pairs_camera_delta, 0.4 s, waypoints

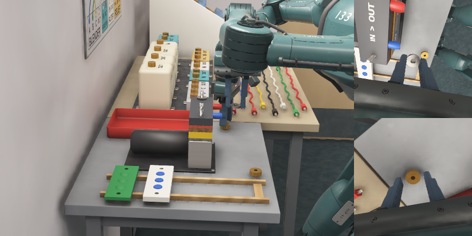R 144 4 1718, -2 94 34, -36 32 -88, 42. L 143 -39 1422, -2 94 35, 100 5 -8, 25. Base. Camera 626, 1 -94 -35

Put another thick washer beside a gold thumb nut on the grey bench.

R: position x=-8 y=-75 z=-46 rotation rx=-0.3 ry=+14.6 rz=+5.4 | L: position x=+51 y=+91 z=+40 rotation rx=-0.2 ry=+2.8 rz=+1.0 grip=-25 | base forward=+0 left=+0 turn_left=+0.0
